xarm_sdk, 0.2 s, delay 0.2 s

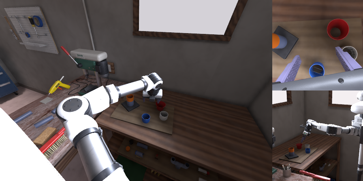R 768 258 148, 36 18 -92, 42 -91 -1, 84. Base. Camera 244 47 619, 69 44 -57, 53 -85 0
arm.set_servo_cartesian([767.7, 257.7, 147.5, -179.4, -23.8, 24.4])
arm.set_gripper_position(651)
base.move(0.0, 0.0, 0.0)

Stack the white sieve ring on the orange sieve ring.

arm.set_servo_cartesian([768.9, 169.5, 113.6, -179.8, -24.0, 17.3])
base.move(-0.2, -0.1, 0.0)
